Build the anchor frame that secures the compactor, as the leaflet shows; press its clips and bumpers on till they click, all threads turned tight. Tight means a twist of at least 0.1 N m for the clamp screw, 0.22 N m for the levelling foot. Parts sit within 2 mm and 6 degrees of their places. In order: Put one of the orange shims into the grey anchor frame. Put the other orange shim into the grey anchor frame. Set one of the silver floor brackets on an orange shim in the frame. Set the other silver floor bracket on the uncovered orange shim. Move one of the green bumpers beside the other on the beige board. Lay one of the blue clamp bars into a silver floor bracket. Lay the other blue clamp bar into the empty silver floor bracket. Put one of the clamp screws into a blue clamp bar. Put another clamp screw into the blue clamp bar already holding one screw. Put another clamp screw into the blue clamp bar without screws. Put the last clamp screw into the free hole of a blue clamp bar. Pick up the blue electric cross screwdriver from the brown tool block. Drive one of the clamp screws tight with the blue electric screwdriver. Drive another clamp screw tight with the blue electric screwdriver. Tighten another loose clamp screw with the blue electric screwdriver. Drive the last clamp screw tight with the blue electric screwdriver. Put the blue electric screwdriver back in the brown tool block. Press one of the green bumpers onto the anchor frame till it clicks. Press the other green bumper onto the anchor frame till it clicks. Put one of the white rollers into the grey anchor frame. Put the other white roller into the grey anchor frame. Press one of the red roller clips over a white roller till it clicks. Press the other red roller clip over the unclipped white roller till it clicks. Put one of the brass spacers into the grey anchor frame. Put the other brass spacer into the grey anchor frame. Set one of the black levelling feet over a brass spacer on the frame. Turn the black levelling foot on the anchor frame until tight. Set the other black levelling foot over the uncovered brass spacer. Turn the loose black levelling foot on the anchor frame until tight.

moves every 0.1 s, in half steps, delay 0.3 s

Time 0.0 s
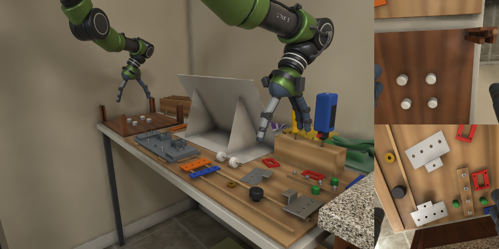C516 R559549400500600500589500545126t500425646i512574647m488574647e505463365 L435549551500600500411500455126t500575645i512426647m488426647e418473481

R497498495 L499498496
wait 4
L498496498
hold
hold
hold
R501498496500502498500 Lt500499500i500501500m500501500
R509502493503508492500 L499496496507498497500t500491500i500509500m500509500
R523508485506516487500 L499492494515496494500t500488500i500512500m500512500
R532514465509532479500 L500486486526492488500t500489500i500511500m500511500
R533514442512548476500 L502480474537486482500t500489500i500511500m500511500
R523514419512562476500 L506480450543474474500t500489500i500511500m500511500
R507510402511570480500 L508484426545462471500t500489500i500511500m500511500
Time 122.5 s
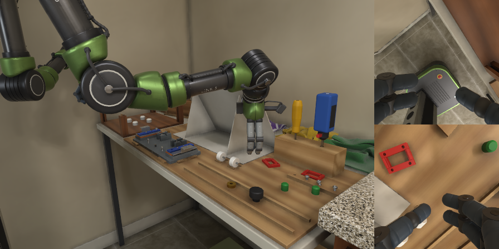C516 R550567416501600499483499401014t500484646i512515647m488515647e463513377 L389551536500600500599500489040t500529629i512472631m488472631e366519456

R620520470500532500500
R591538502500524500500
R551546510500516500500
R519540507
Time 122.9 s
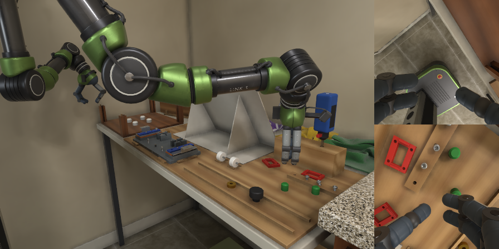C516 R570569402500600500464500407014t500484646i512515647m488515647e478506375 L389551536500600500599500489040t500529629i512472631m488472631e366519456

R501522504500504498500
R498508502
hold
hold
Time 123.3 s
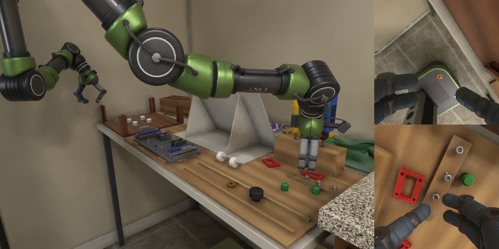C516 R577575403499600500458500409014t500484646i512515647m488515647e486501376 L389551536500600500599500489040t500529629i512472631m488472631e366519456

hold
R498498500
R498500500
R498512500
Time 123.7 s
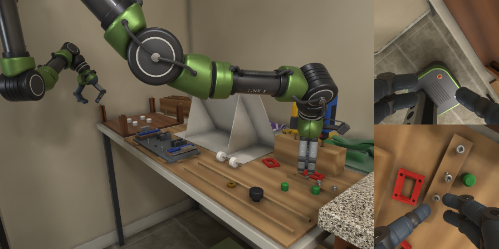C516 R577576403500600500457500410014t500484646i512515647m488515647e485501376 L389551536500600500599500489040t500529629i512472631m488472631e366519456

R498524498
R498530500
R498526500
R498516500
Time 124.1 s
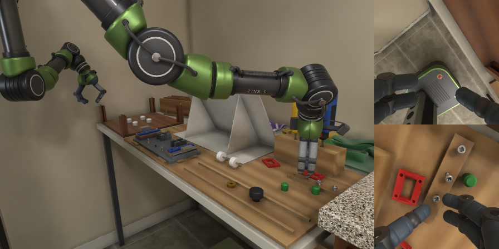C516 R577577403500600500457500409014t500484646i512515647m488515647e486500376 L389551536500600500599500489040t500529629i512472631m488472631e366519456

hold
hold
hold
hold
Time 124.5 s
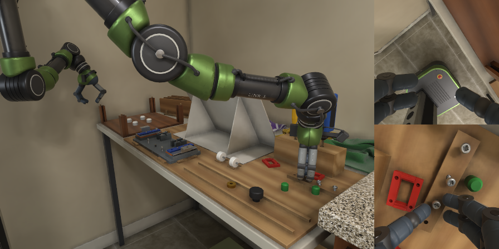C516 R577581403500600500457500410014t500484646i512515647m488515647e487499376 L389551536500600500599500489040t500529629i512472631m488472631e366519456

hold
R496500499
R496500501
hold
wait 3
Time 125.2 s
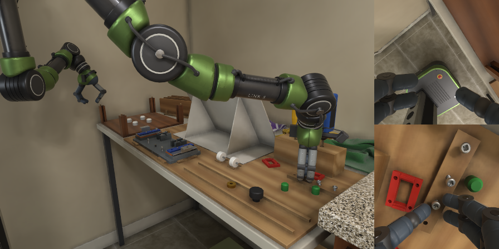C516 R576581403500600500457500410014t500484646i512515647m488515647e487499376 L389551536500600500599500489040t500529629i512472631m488472631e366519456

Rt500505500i500495500m500495500
hold
Rt500505500i500495500m500495500
Rt500506500i500495500m500494500
Rt500501500i500499500m500494500
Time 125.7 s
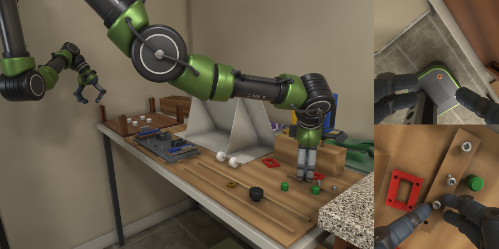C516 R576581403500600500457500410010t500486646i512513647m488513647e487500376 L389551536500600500599500489040t500529629i512472631m488472631e366519456

Rt500502499i500498499m500499499
Rt500503498i500496498m500499499
hold
Rt500504499i500495499
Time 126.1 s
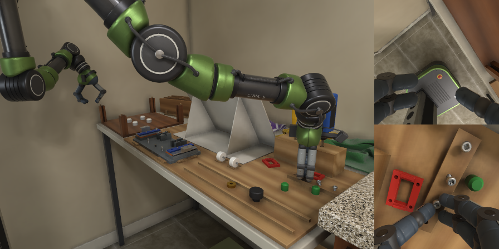C516 R576581403500600500457500410003t500489646i512512648m488506647e487500376 L389551536500600500599500489040t500529629i512472631m488472631e366519456

hold
hold
hold
hold
